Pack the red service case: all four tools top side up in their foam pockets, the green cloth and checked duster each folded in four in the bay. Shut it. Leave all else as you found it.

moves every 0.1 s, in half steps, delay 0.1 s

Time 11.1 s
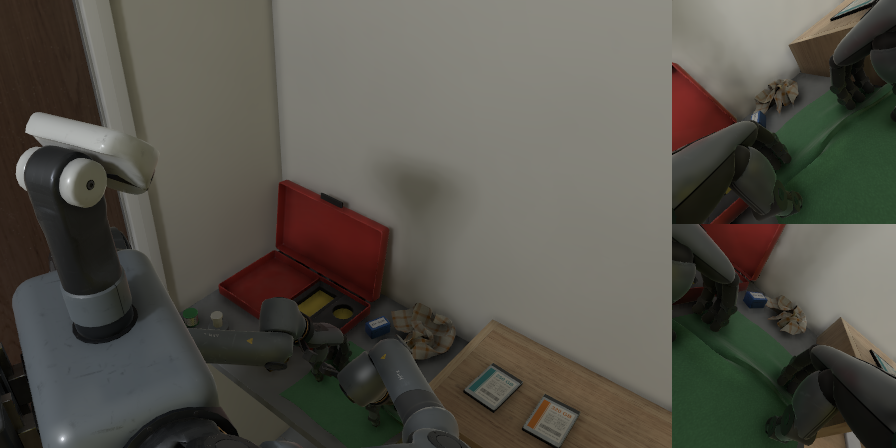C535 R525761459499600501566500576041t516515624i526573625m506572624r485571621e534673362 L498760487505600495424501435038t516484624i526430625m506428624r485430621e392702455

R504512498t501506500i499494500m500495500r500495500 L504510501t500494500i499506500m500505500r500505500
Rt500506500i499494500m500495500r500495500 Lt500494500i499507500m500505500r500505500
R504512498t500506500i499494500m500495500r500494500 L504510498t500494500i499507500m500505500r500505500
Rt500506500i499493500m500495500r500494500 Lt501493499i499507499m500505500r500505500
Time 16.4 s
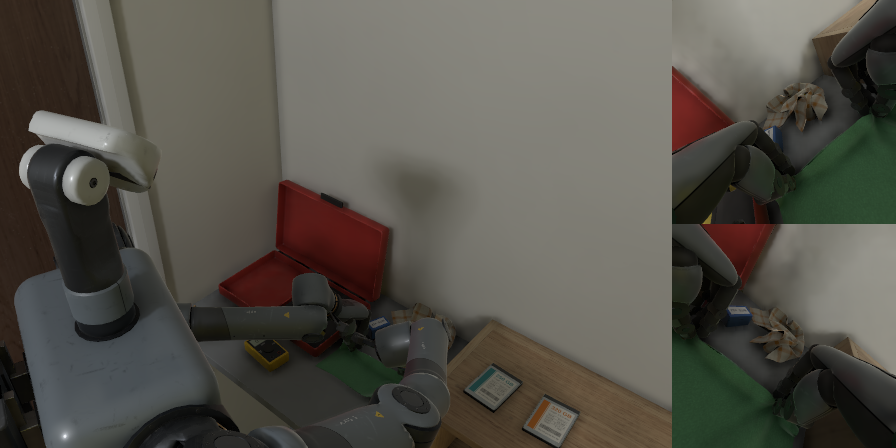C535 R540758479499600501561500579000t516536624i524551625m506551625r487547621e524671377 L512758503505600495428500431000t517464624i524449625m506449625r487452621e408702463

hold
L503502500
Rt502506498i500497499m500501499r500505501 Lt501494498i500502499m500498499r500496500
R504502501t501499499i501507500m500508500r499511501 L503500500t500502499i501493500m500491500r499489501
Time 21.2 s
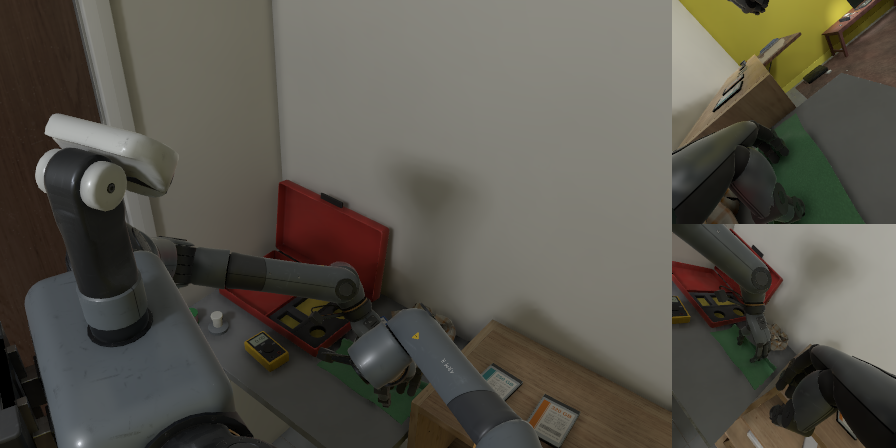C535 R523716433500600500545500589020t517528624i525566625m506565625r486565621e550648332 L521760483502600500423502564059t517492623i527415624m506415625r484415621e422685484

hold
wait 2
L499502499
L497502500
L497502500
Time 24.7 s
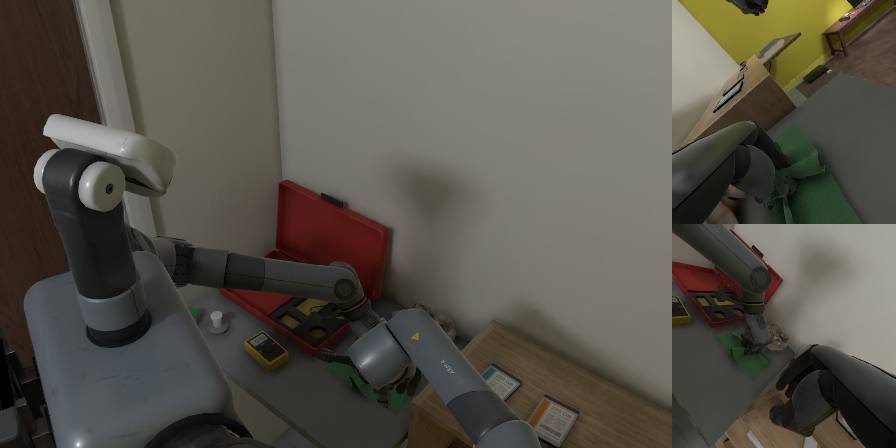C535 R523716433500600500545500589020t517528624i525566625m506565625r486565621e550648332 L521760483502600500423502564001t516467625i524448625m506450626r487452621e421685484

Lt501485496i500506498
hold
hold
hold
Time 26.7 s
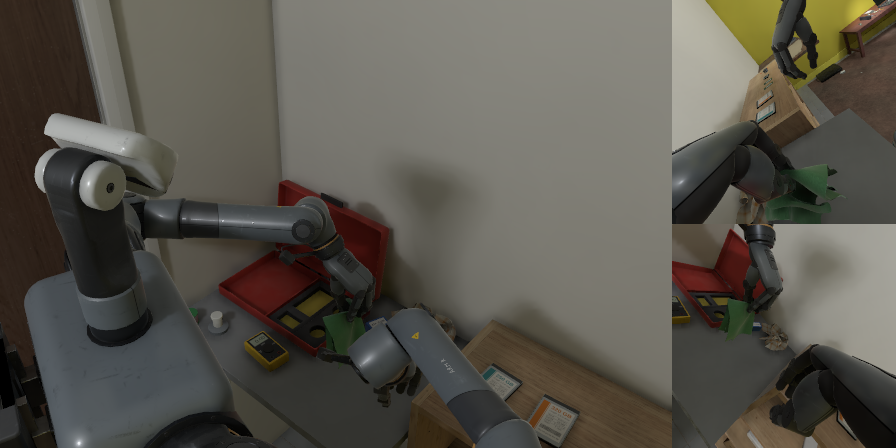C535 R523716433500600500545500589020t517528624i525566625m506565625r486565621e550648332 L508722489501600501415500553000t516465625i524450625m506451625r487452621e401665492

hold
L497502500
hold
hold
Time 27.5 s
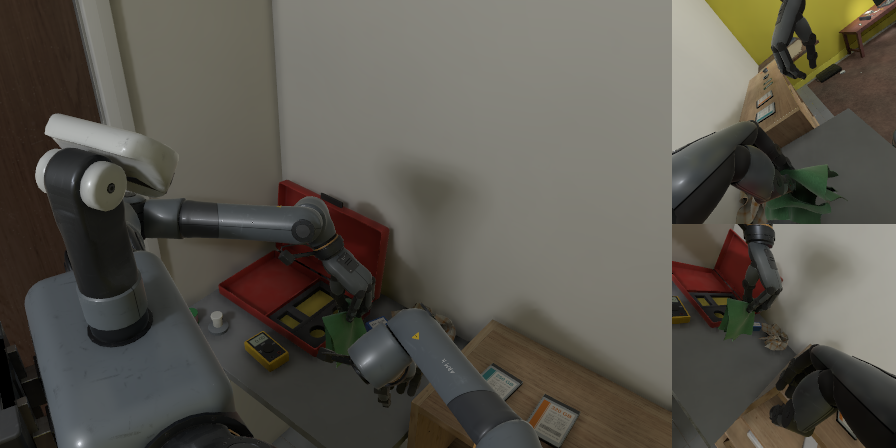C535 R523716433500600500545500589020t517528624i525566625m506565625r486565621e550648332 L508722489501600501415500553000t516465625i524450625m506451625r487452621e401665492

L459496574498462496500
L450494593498452496500e445454492
L445492604500446494500
L443492608500444494500
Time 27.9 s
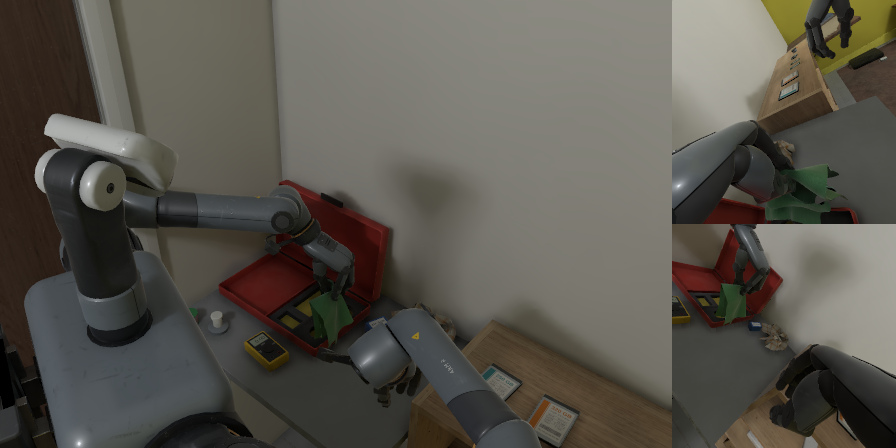C535 R523716433500600500545500589020t517528624i525566625m506565625r486565621e550648332 L498721507503600500403503523000t516465625i524450625m506451625r487452621e391659491

L445496607500444494500
L446498608501444496500
L450502609503444494500
L453506609505446494500
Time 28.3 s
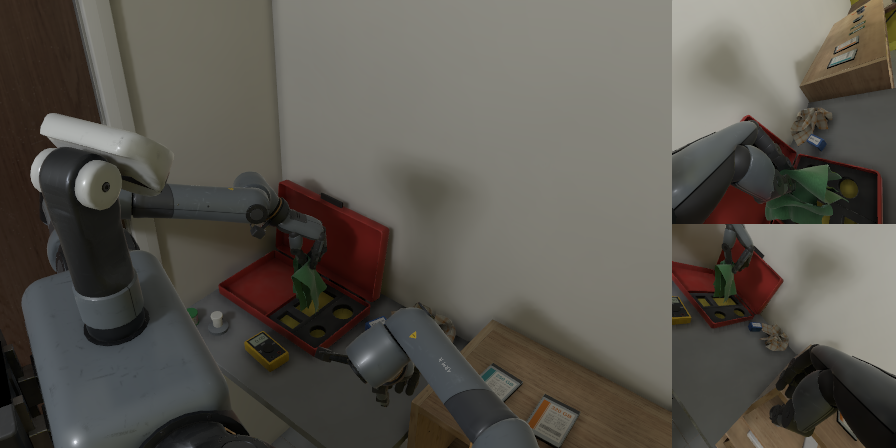C535 R523716433501600500545500589020t517528624i525566625m506565625r486565621e550648332 L485719531507600502402508481000t515465624i524450625m506451625r487452621e382652488

L456514609508446494500
L462516609510446493500
L464520606510446493500
L470524600511450494500
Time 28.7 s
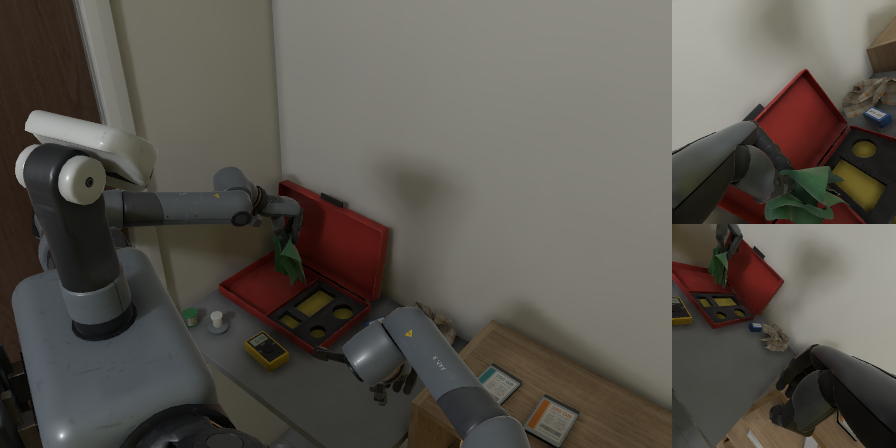C535 R522716434501600499545500589020t517528624i525566625m506565625r486565621e550647330 L473721556512599510418515445000t515465624i524450625m506451625r487452621e380658485

L480544572510462495500
R507504498 L487562537508476500500
L482568499506488503500
L472564471506492505500
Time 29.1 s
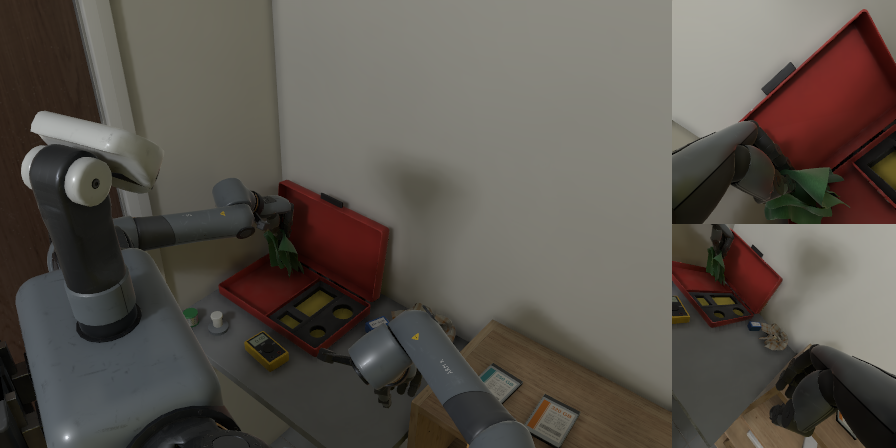C535 R524716433500600500545500589020t517528624i525566625m506565625r486565621e550647329 L468731569510598519435521427000t515465624i524450625m506451625r487452621e385672482

L464556456506494505500
L463550449506494505500
L465550449506494505500
L468556452506496505500
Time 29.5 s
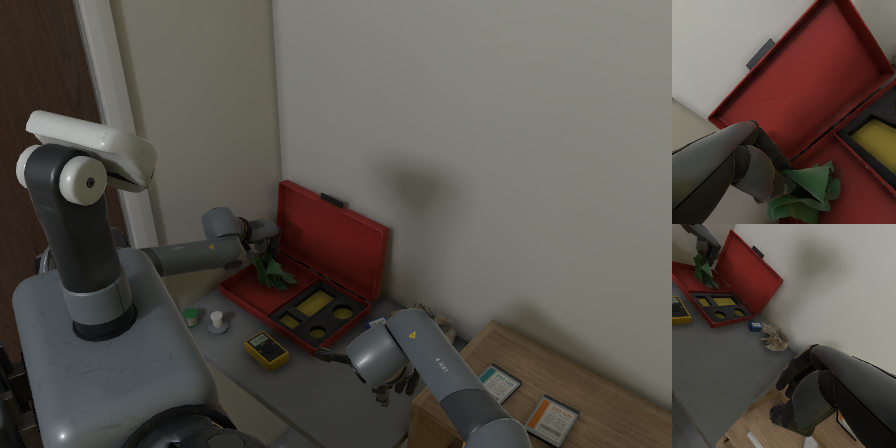C535 R523716433501600500545500589020t517528624i525566625m506565625r486565621e550647329 L460741562507597522437522425000t515465624i524450625m506451625r487452621e380682472

L473556459506496503500
L473554464506498500500
L478550471504500498500
L485542478504500498500
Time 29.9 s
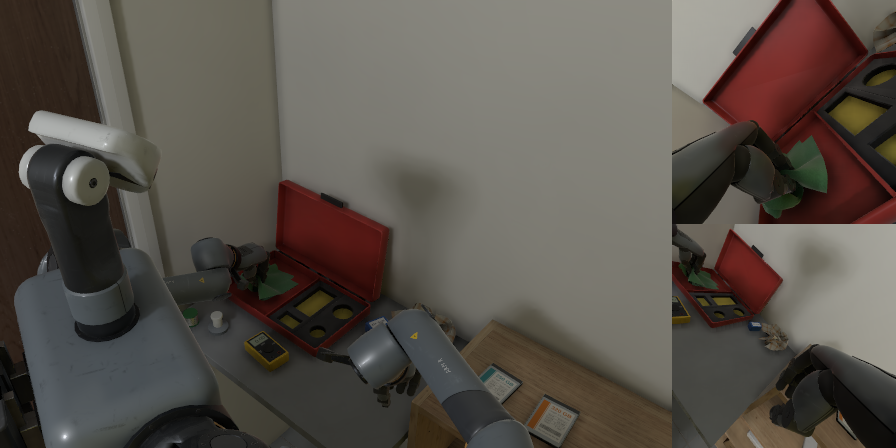C535 R523716433500600500545500589020t517528624i525566625m506565625r486565621e550647329 L452753552504596527439524425000t515465624i524450625m506451625r487452621e377690459

L494526486
hold
hold
hold
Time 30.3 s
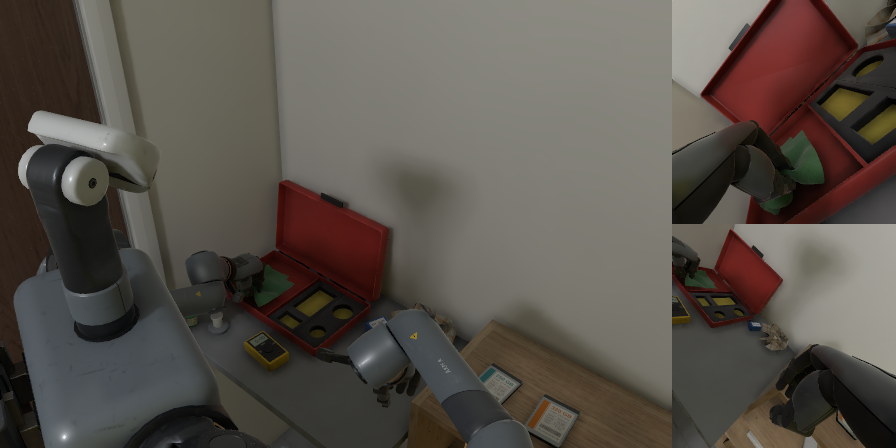C535 R523716433501600500545500589020t517528624i525566625m506565625r486565621e550647329 L450757550505596529439526425000t515465624i524450625m506451625r487452621e378694454

hold
hold
L506502500
L508502500
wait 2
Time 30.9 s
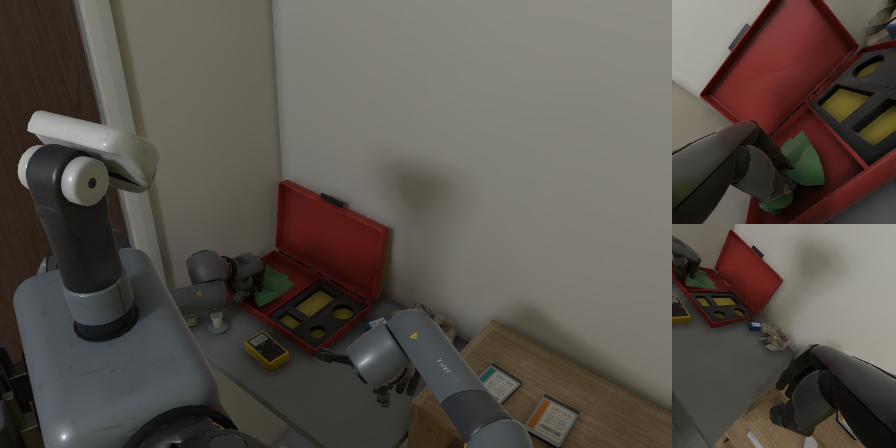C535 R523716433501600500545500589020t517528624i525566625m506565625r486565621e550647329 L451757550505596529439526425000t515465624i524450625m506451625r487452621e378694454

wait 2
Lt502489497i500504499m500503499r500499500
L504500498t502495498i500496501m500496500r499493500
Lt501503499i501493499m500488500r499488500
L501498499t501507499i501485500m500488500r499485500
L501490499t501509500i501485500m500488500
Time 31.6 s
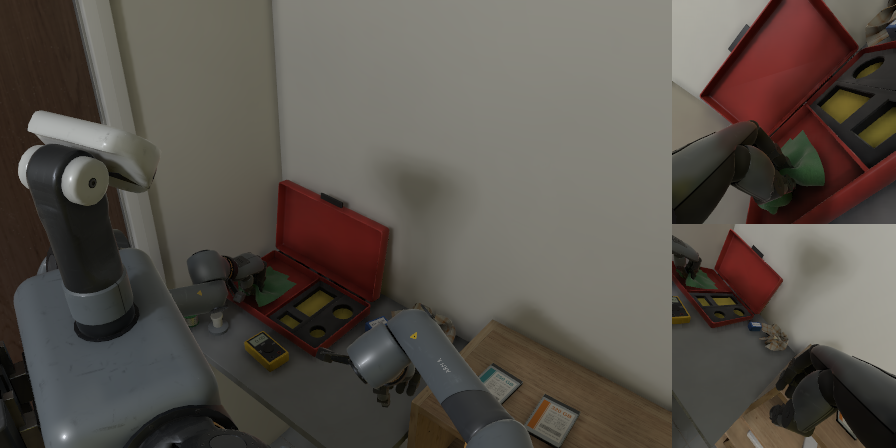C535 R523716433501600500545500589020t517528624i525566625m506565625r486565621e550647329 L451757550505596529439526425000t516464624i524448625m506447625r487446621e378694454

L503478500t500505500i501490500r499493500
L504462498i500497500
L504452498
L504468498
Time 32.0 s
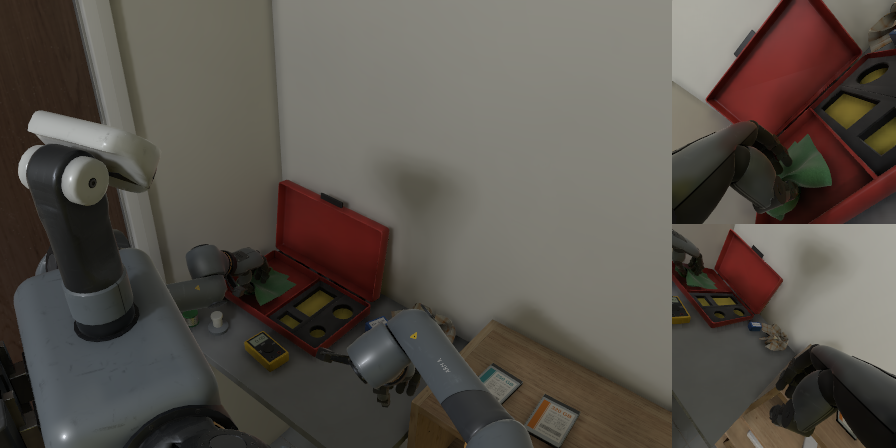C535 R523716433501600500545500589020t517528624i525566625m506565625r486565621e550647329 L451751550505596529439526425020t517471623i525434625m506435625r486435621e376692455

hold
hold
hold
L493486493500498500500t500505500i500495500m500495500r500495500
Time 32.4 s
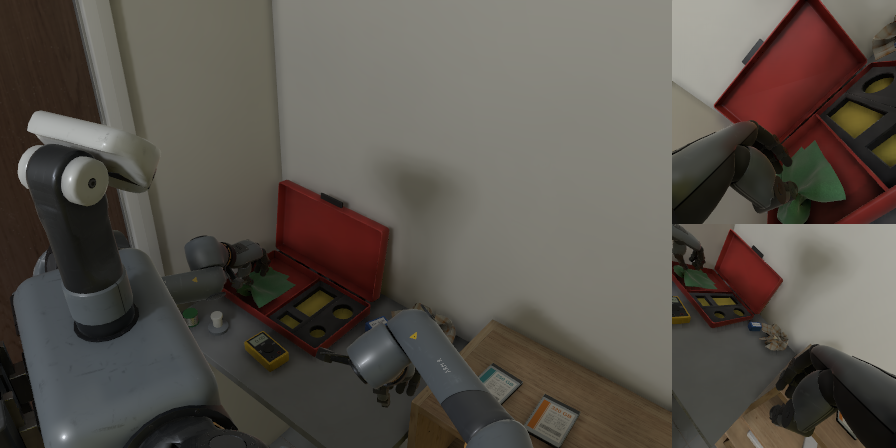C535 R523716433501600500545500589020t517528624i525566625m506565625r486565621e550647329 L451747550505596529439526425020t517472623i525435625m506435625r486434621e374690456

L478470485497492503500t500511500i501490500m500489500r499489500
L448478468492484506500t500516500i501485500m500485500r499489500
L422494452489476509500t500518500i502483500m500483500r499487500
L407502444485472510500i501487500m500488500r499487500e444466446
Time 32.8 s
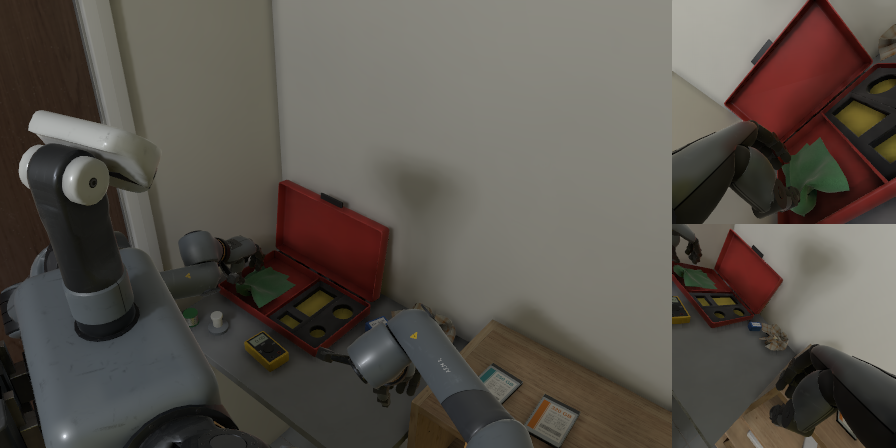C535 R523716433500600500545500589020t517528624i525566625m506565625r486565621e550647329 L445743547502596526444523421040t517481624i526425625m506424625r485425621e369687453

L404504441485472510500e447462445
L407506444486472512500e453464445
L414506448486474512500
L433506460489478509500
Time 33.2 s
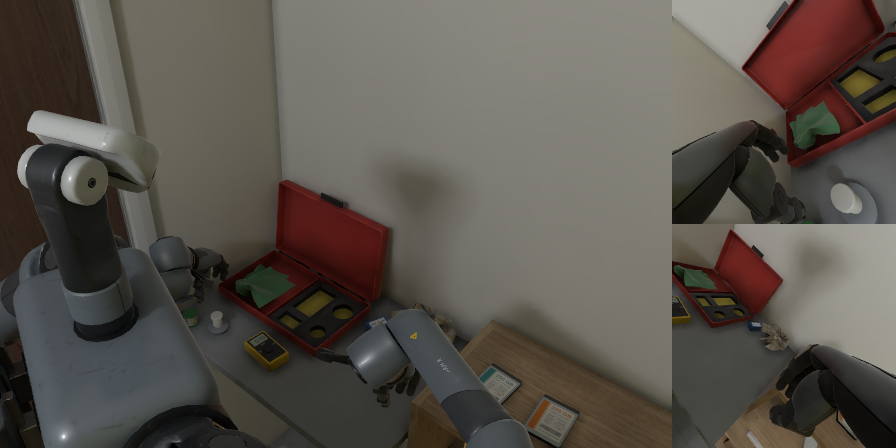C535 R523716433501600500545500589020t517528624i525566625m506565625r486565621e550647329 L423743534490598515461510409065t516494624i527412625m506413625r484413621e359681441

L455506472492486506500
L480504487496492504500
L496502496
hold
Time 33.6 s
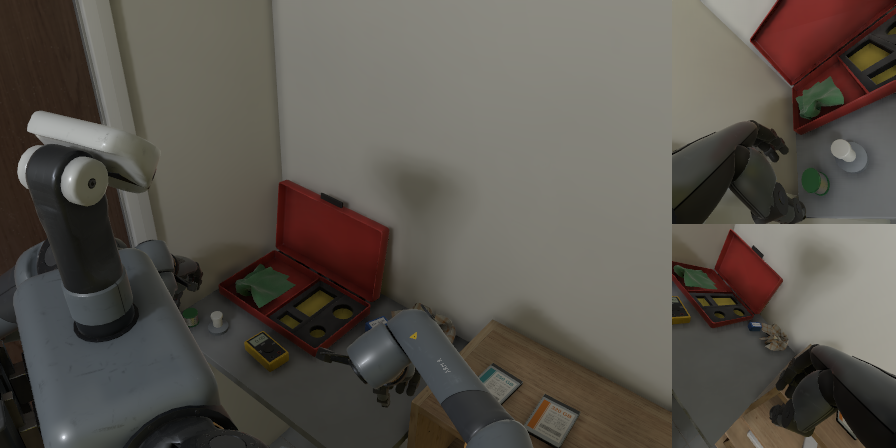C535 R523716433501600500545500589020t517528624i525566625m506565625r486565621e550647329 L412743528485598508472503404065t516494624i527412625m506413625r484412621e356678434

L504502498
hold
hold
hold
L508518497500502500500t500493500i500505500m500506500r500505500
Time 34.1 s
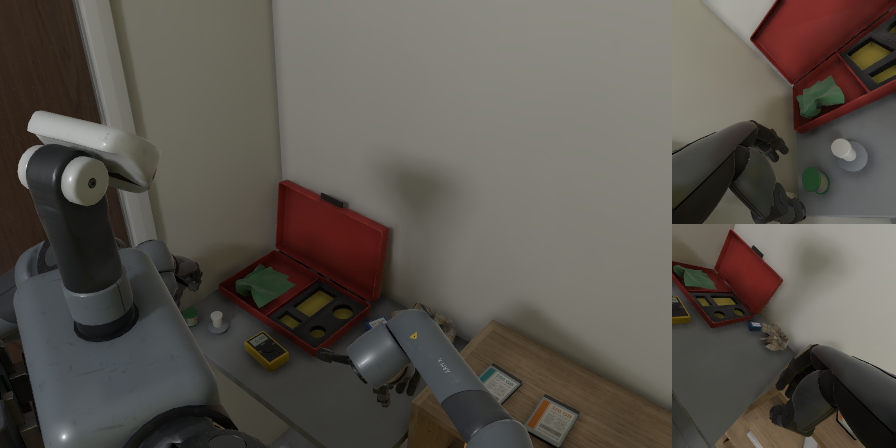C535 R523716433501600500545500589020t517528624i525566625m506565625r486565621e550647329 L412743528484598508472503404065t516494624i527412625m506413625r484412621e356678434

L513536495t500487500i499510500m500511500r501511500
L511550497t500487500i499511500m500512500r501511500
L511554497t500489500i499511500m500513500r501512500
L510548498500502500500t500491500i499512500m500513500r501512500
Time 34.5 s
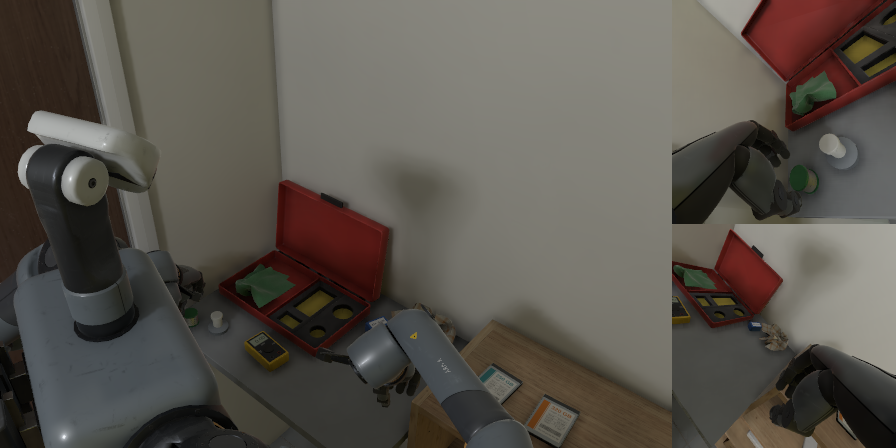C535 R523716433501600500545500589020t517528624i525566625m506565625r486565621e550647329 L414751527484598508471503404042t516482624i526422625m506424625r485423621e358682434

L506536497t500491500i499512500m500506500r501508500
L503520497t500502500i499506500m500505500r501506499
Lt501497499i500502499m500503499r501506499
Lt502488497i500506498m500505498
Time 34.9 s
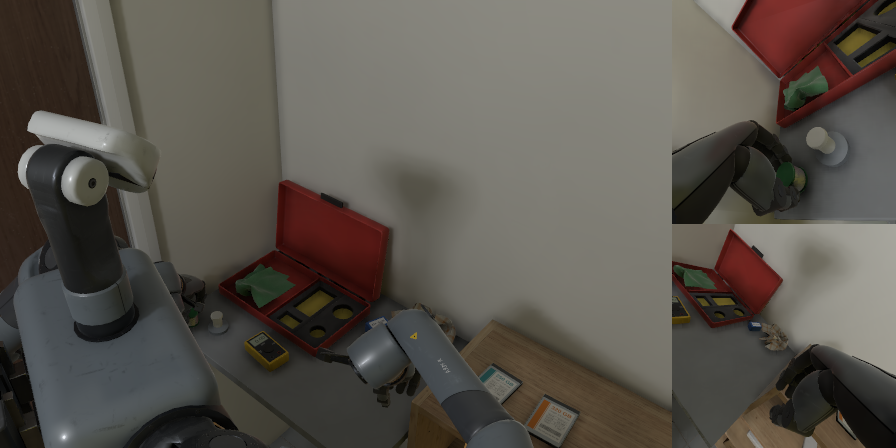C535 R523716433501600500545500589020t517528624i525566625m506565625r486565621e550647329 L414756527485598508470503405030t516478624i526431626m506431625r486433621e361685433

Lt502479495i499509497m500506498r500503500
Lt502478494i499510497
L503504500i499511497m500508497r500502500
Li499512497
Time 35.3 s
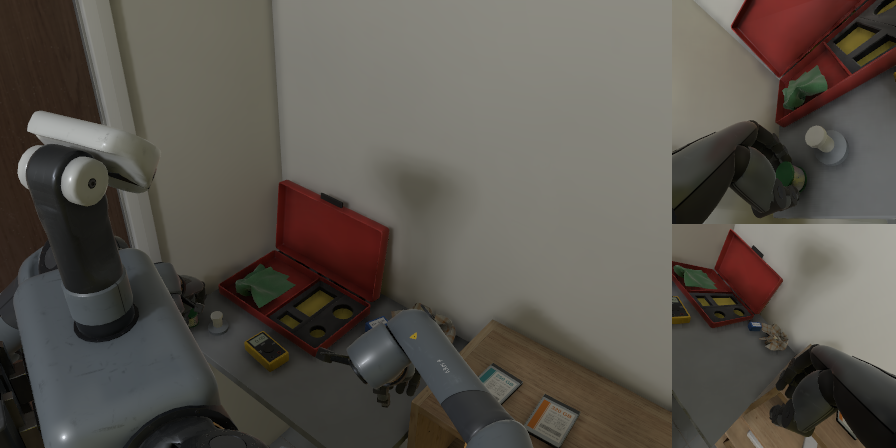C535 R523716433501600500545500589020t517528624i525566625m506565625r486565621e550647329 L414757527485598508470503405028t516477623i525432625m506432625r486438621e361686433

hold
Lt503479495
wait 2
L504480498e485478508
L507456498e475466509
L523432496501504501500
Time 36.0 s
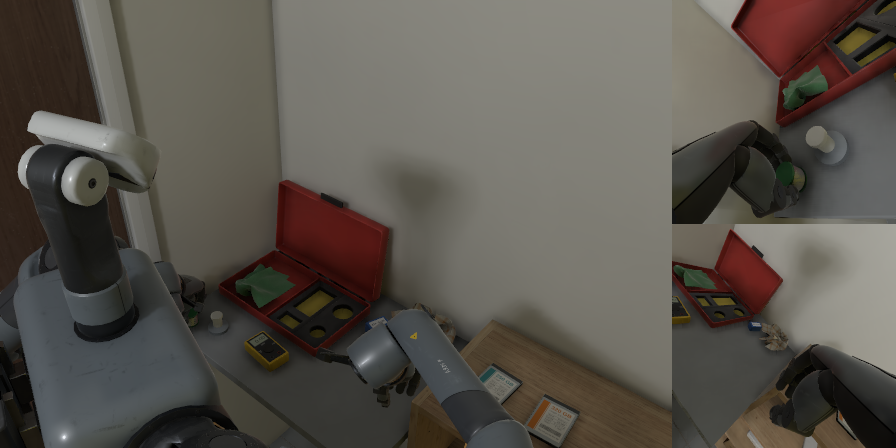C535 R523716433501600500545500589020t517528624i525566625m506565625r486565621e550647329 L414755527485598508470503405028t516477623i525432625m506433625r486439621e360684433

L544424491501506501500
L579448486499512501500
L607482482499518501500
L618500481500520500500
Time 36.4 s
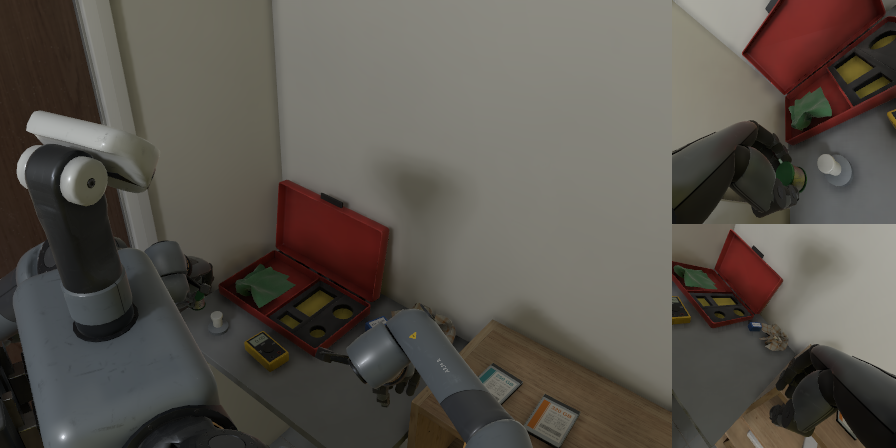C535 R523716433501600500545500589020t517528624i525566625m506565625r486565621e550647329 L423741525485598509466503406028t516477623i525432625m506433625r486439621e358681438

L621502481500518500500e534520548
L620502480500518500500
L618502478500520500500
L618502478500520500500
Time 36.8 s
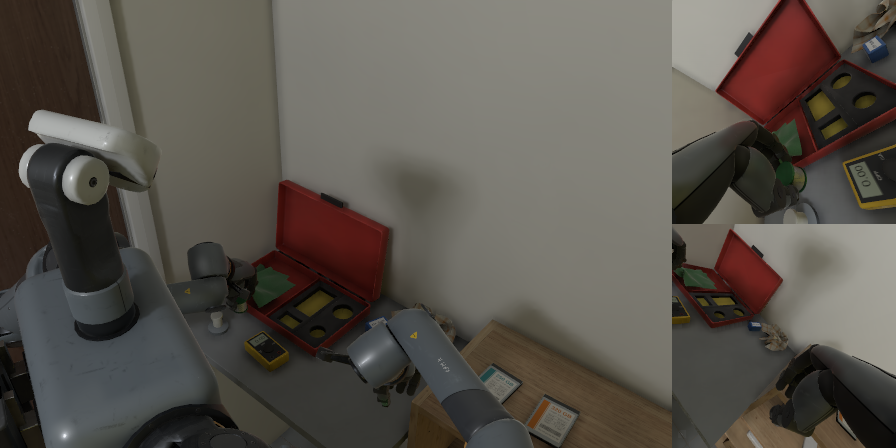C535 R523716433501600500545500589020t517528624i525566625m506565625r486565621e550647329 L449741522486598511452503412028t516477623i525432625m506433625r486439621e368687450

L617500480499518499500
L617502480499518499500
L617506480500520500500
L600518483500516500500
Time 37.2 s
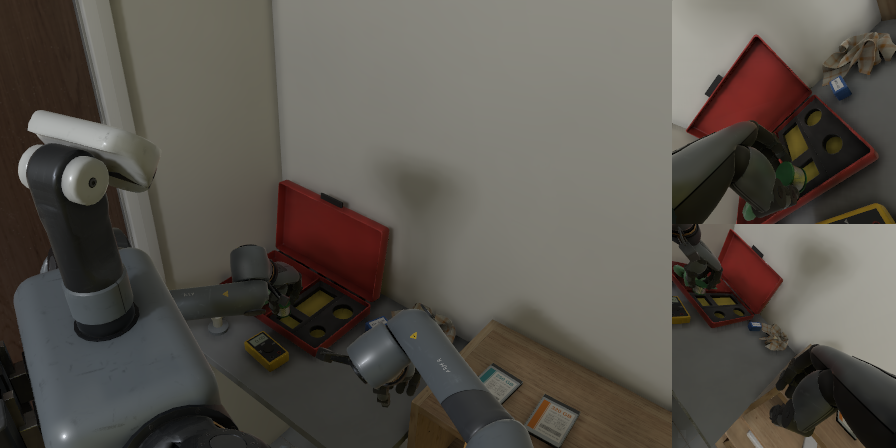C535 R523716433501600500545500589020t517528624i525566625m506565625r486565621e550647329 L474741517488598513440503420028t516477623i525432625m506433625r486439621e383694460

L576534486499512499500
L542544490
L514544497
L500528500501502499500
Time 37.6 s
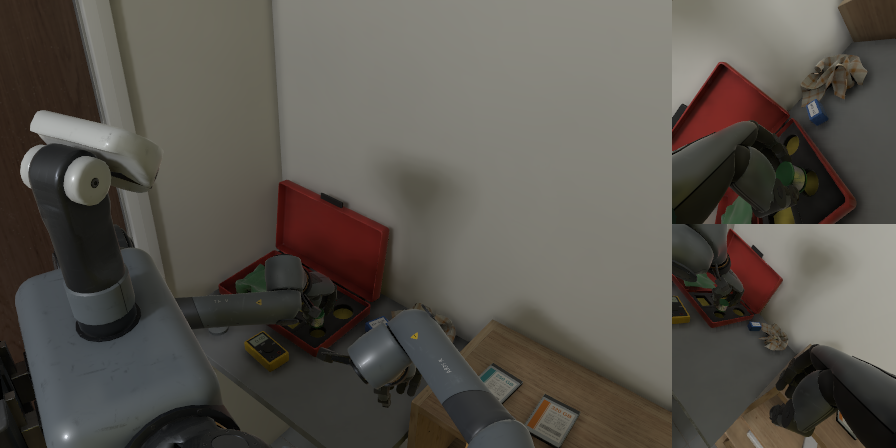C535 R524716433500600500545500589020t517528624i525566625m506565625r486565621e550647329 L490747514489598514433503426028t516476623i525432625m506433625r486439621e395699463

L497512500
hold
hold
hold
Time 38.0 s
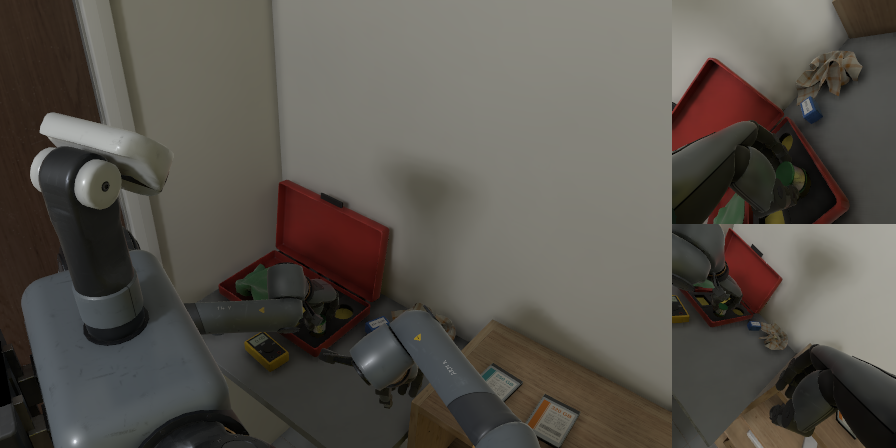C535 R524716433500600500545500589020t517528624i525566625m506565625r486565621e550647331 L491750514489598515432503426028t516477623i525432625m506433625r486439621e394699462

hold
hold
hold
L501500499
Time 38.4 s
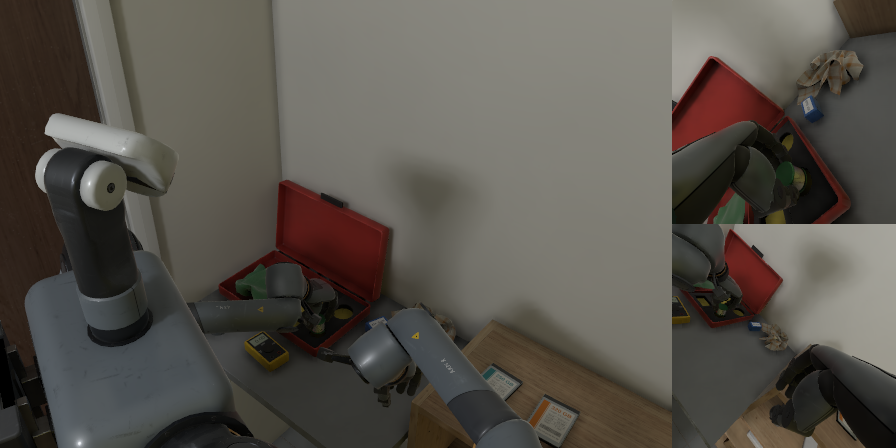C535 R523716433501600500545500589020t517528624i525566625m506565625r486565621e550648332 L490750515489598514432504426028t516477623i525432625m506433625r486439621e393698462

L501500499e496494507
hold
hold
hold
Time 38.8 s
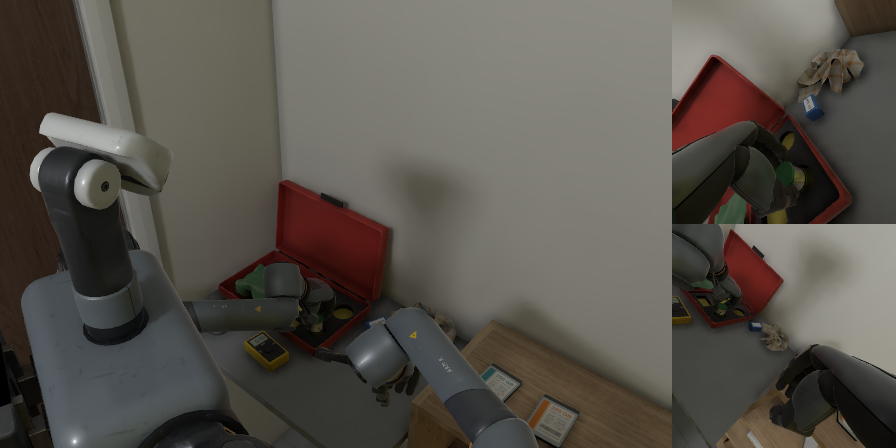C535 R523716433501600500545500589020t517528624i525566625m506565625r486565621e550648331 L489750515489598515432504426028t516477623i525432625m506433625r486439621e393698462

hold
hold
hold
hold
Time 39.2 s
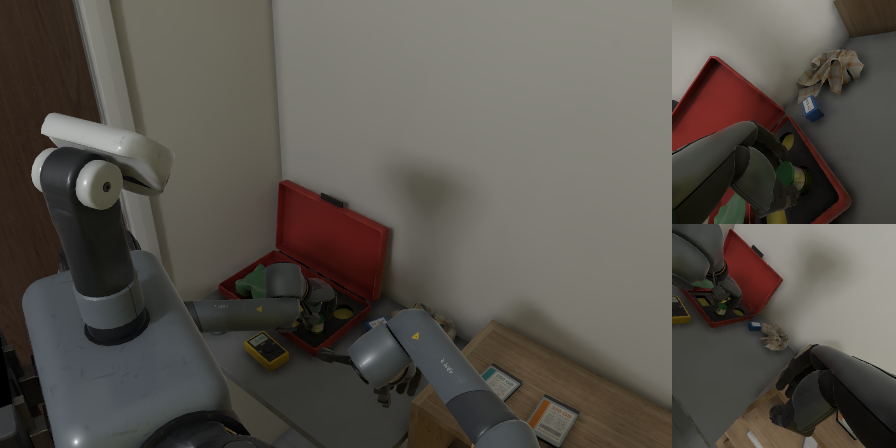C535 R523716433500600500545500589020t517528624i525566625m506565625r486565621e550648331 L490750515489598515432504426028t516477623i525432625m506433625r486439621e393698462

hold
hold
Lt504479494m500508498
hold
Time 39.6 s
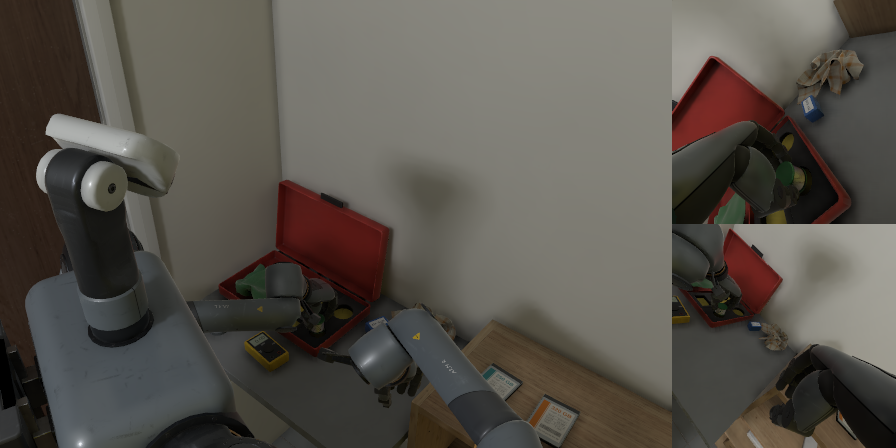C535 R524716433500600500545500589020t517528624i525566625m506565625r486565621e550648332 L490750515489598514432503426028t516477623i525432625m506433625r486439621e393698462

hold
hold
hold
hold
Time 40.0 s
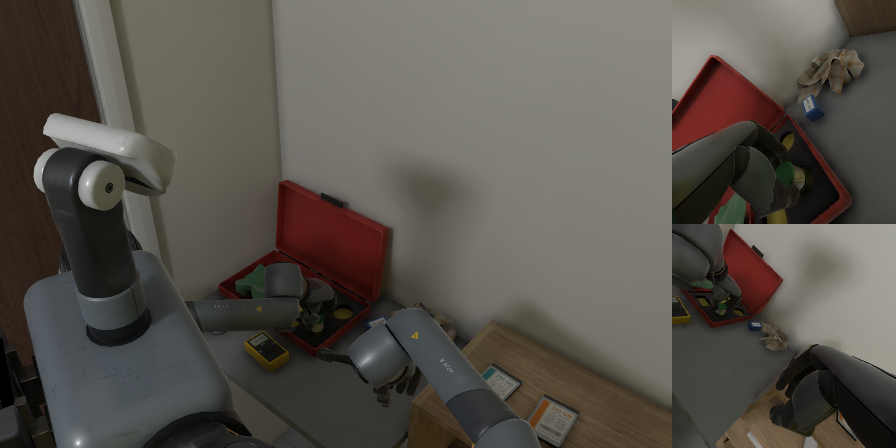C535 R523716433500600500545500589020t517528624i525566625m506565625r486565621e550648332 L490750515489598514432503426028t517476623i525431625m506432625r486439621e393698462

hold
L501502499
hold
L503500497
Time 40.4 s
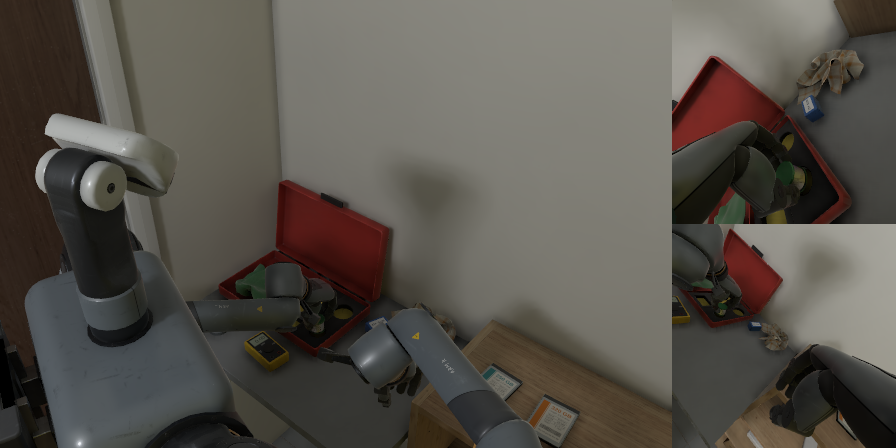C535 R523716433500600500545500589020t517528624i525566625m506565625r486565621e550648332 L490750515489598515432504426028t517476623i525431625m506432625r486439621e393698462

hold
hold
L500504500
L500508500
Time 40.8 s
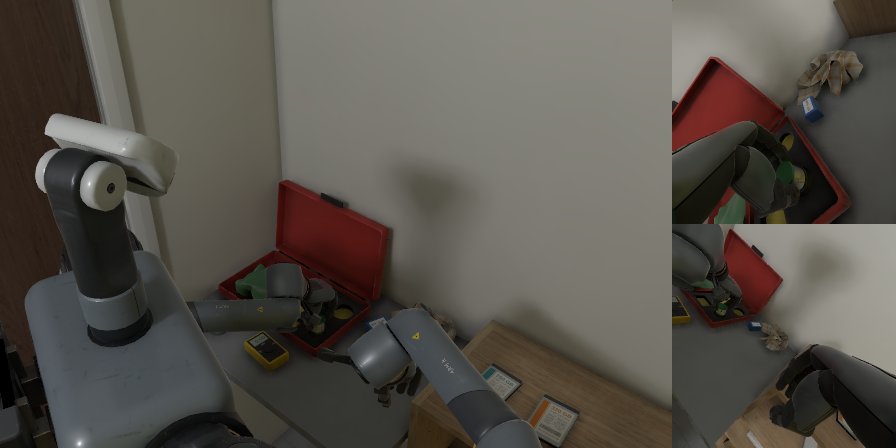C535 R523716433500600500545500589020t517528624i525566625m506565625r486565621e550648332 L490750515489598515432504426028t517476623i525431625m506432625r486439621e393698462

L500510500
L501508499
L501512499
L501516499
